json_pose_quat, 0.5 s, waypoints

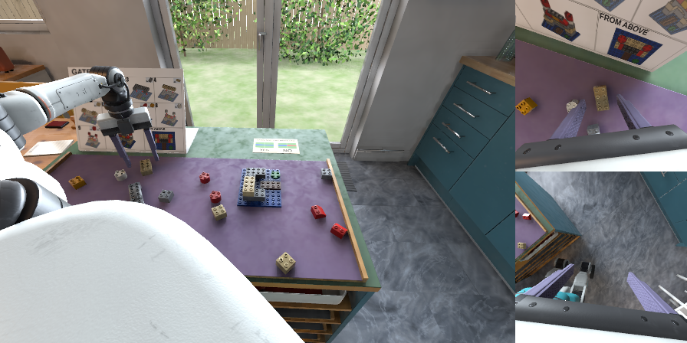R 360 -270 347, 0 0 -100, 0 -100 0, 128. L 231 748 53, 0 0 -100, 95 -31 0, 73. Base. Head 48 41. Camera 126 63 504, 51 56 -66, 74 -67 0
{"right": {"position": [0.360, -0.270, 0.347], "rotation": [0.001, -1.000, 0.000, 0.000], "gripper": 0.128}, "left": {"position": [0.231, 0.748, 0.053], "rotation": [0.000, 0.810, 0.587, -0.002], "gripper": 0.073}, "base": [0.000, 0.000, 0.000], "head": [0.837, 0.715]}

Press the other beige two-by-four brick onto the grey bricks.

{"left": {"position": [0.233, 0.749, 0.037], "rotation": [0.000, 0.808, 0.590, -0.001], "gripper": 0.041}, "head": [0.836, 0.715]}
